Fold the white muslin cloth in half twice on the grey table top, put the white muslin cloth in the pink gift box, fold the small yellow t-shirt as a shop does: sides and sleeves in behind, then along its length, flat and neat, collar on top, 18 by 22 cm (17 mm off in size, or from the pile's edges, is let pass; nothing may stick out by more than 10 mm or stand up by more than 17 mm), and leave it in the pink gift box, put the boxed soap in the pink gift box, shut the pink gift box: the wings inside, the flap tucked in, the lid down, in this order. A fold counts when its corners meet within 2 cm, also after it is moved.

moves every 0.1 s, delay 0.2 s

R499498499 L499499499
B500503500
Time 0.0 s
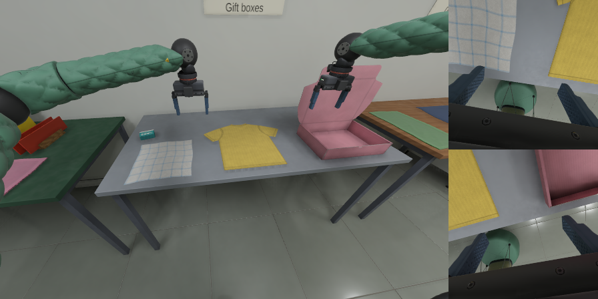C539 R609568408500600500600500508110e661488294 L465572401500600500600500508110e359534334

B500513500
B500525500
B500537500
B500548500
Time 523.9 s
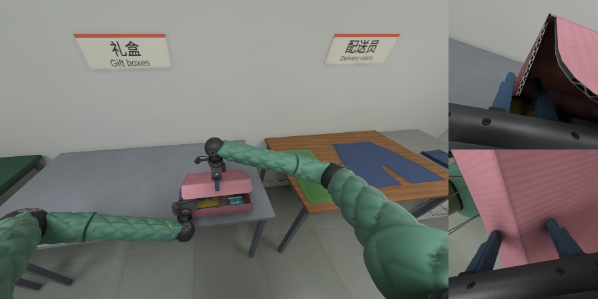C539 R489654371502599489488511599069e610613347 L446669377481495598598490519030e345619300

L507500476e503506498
L509500465499500500500e502508496
L506500458498500500506e499507492
L490498463494500500500e485496483
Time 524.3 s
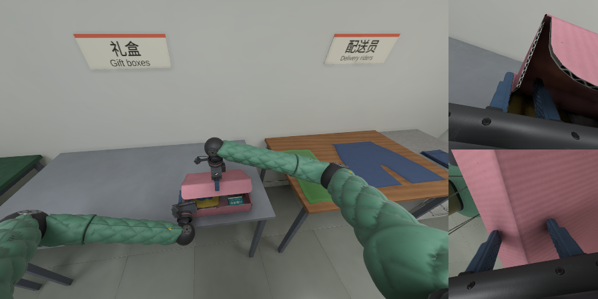C539 R489654371502599489488511599069e610613347 L447670371481495598598490519030e345621298

L473495473489501499510e470479476
L463493484487501498500e463468473
L461492490486501498503e463463472
L468492499484501499500e469463478
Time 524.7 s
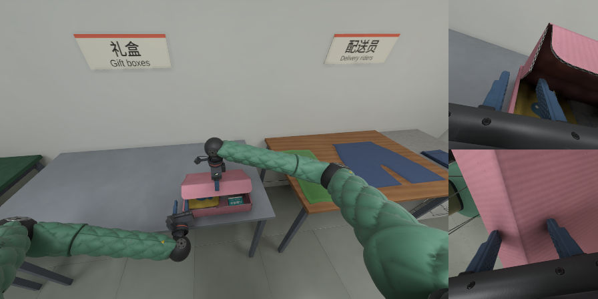C539 R489654371501599489488511599069e610613347 L441669357481507598598491519041e334614288

L475491506483502499504e475463484
L479490513482502498500e481464489
L480489518482501498504e483464492
R502500499 L481489522482501498500e486466495
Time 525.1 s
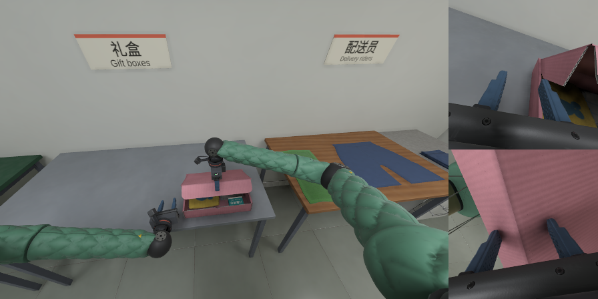C539 R490654372501599489488511599069e611613348 L428666358484529594598493519048e323599280

R502501498501500500500 L482490525483502498503e490467499
R502503497502500500500 L486492527483502498500e494472504
R501504496503500500500 L491494528482501498503e499477511
R501504496503500500500 L497496529482501498500e504481519
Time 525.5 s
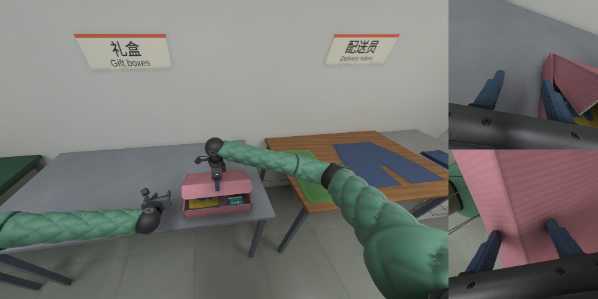C539 R490654371501599489488511599069e611614347 L420662368487552584598495518055e318585279

R502504496503500501500 L501497531482501498504e509483526
R502505496502500501500 L504499533482502499500e513486531
R501505496503500500500 L506499536482502498503e517485536
R501505496503500500500 L509499537482501498500
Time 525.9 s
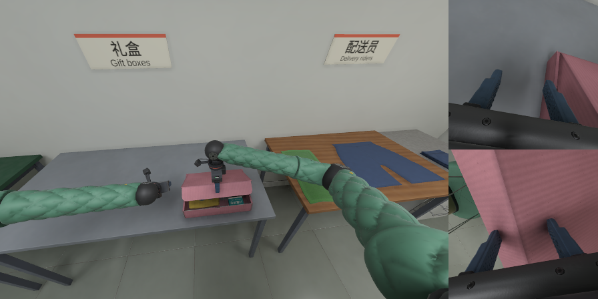C539 R490656370501600493488507599069e612614346 L418662379490570571598496518062e320579284

R501504495503500501500 L511499539482501498503
R501504496502500501500 L513500537482502498500
R501505496502500500500 L515500536482502498503
R501505496503500500500 L517500533483501498500e534496544
